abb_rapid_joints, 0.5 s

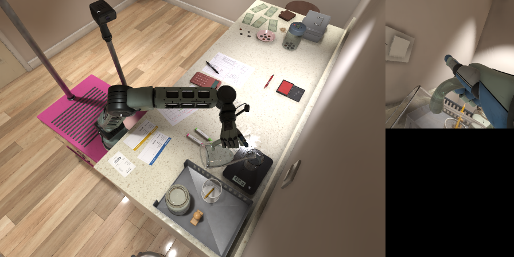R joints 6 28 46 74 84 -87 -62, 991 34 249, 61 -32 -72, 22 -80 55, 0, tips 55 80 66, 18 34 56, 4 34 48, -11 35 47, -24 37 53. Camera 1045 -367 1001, -29 44 -85, 83 56 1
MoveAbsJ [6.5,27.5,46.2,73.7,84.3,-86.7,-61.6], vmax, fine, tool0;
g_MoveTo 0.0;
Set_thumb [55.5,80.0,66.2];
Set_index [18.4,33.6,56.2];
Set_middle [3.9,34.2,47.6];
Set_ring [-10.6,34.8,46.7];
Set_little [-23.9,37.5,52.7];

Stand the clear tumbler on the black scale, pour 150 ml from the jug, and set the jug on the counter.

MoveAbsJ [4.7,26.0,47.6,73.9,84.6,-86.3,-51.3], vmax, fine, tool0;
Set_thumb [54.5,80.1,66.9];
Set_index [18.8,34.4,52.9];
Set_middle [4.7,36.6,44.3];
Set_ring [-10.6,37.1,44.0];
Set_little [-23.9,37.5,51.6];
